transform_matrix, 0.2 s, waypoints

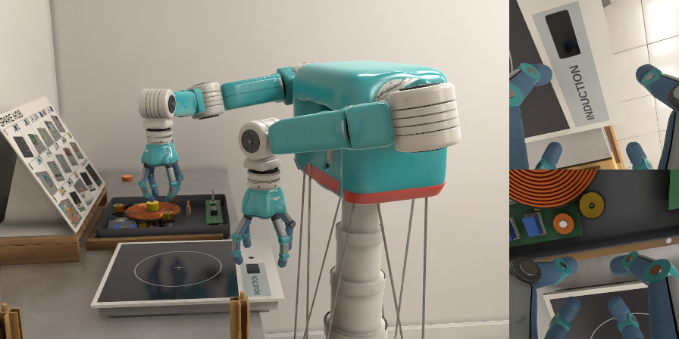R 510 -6 927, -1 0 -100, -43 90 1, 42, tips 0 -28 123, 28 0 123, 0 28 123, -28 0 123. L 362 336 901, -1 -1 -100, -95 -32 1, 95, tips 0 54 123, 55 0 123, 0 -54 123, -54 0 123. Base. Camera 640 1271 1296, -26 -94 -24, -96 27 0
right matrix: -0.904 -0.428 -0.010 0.510 -0.428 0.904 0.003 -0.006 0.007 0.007 -1.000 0.927; gripper: 0.042; thumb: 0.000 -0.028 0.123; index: 0.028 0.000 0.123; middle: 0.000 0.028 0.123; ring: -0.028 0.000 0.123
left matrix: 0.325 -0.946 -0.006 0.362 -0.946 -0.325 -0.007 0.336 0.004 0.008 -1.000 0.901; gripper: 0.095; thumb: 0.000 0.054 0.123; index: 0.055 0.000 0.123; middle: 0.000 -0.054 0.123; ring: -0.054 0.000 0.123
base: 0.000 0.000 0.000

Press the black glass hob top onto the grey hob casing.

right matrix: -0.903 -0.429 -0.010 0.512 -0.429 0.903 0.005 -0.005 0.007 0.009 -1.000 0.926; thumb: 0.000 -0.026 0.123
left matrix: 0.317 -0.948 -0.004 0.364 -0.948 -0.317 -0.006 0.335 0.004 0.006 -1.000 0.900; thumb: 0.000 0.055 0.123; middle: 0.000 -0.055 0.123; ring: -0.055 0.000 0.123
base: -0.002 -0.001 0.028
